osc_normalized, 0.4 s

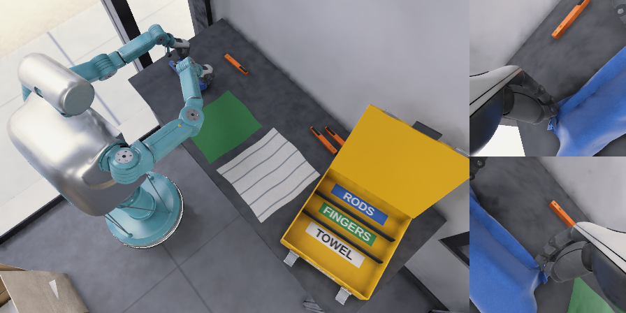R 644 -42 31, -9 1 -100, 99 -11 -9, 0, tips 16 48 121, 27 52 124, 4 53 124. L 689 142 31, -9 3 -100, -96 27 9, 0, tips 14 -45 124, 22 -49 125, 5 -45 124. Base. Camera 35 -796 1339, 27 28 -92, 63 -77 -4

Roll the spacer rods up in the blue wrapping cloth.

[0.042, -0.008, -0.039, 0.006, -0.029, 0.000, 1.00, 0.000, 0.000, 0.000, 0.000, 0.000, 0.000, 0.000, 0.000, 0.000, 0.046, -0.007, -0.038, -0.013, -0.034, -0.001, 1.00, 0.000, 0.000, 0.000, 0.000, 0.000, 0.000, 0.000, 0.000, 0.000, 0.000, 0.000, 0.000]
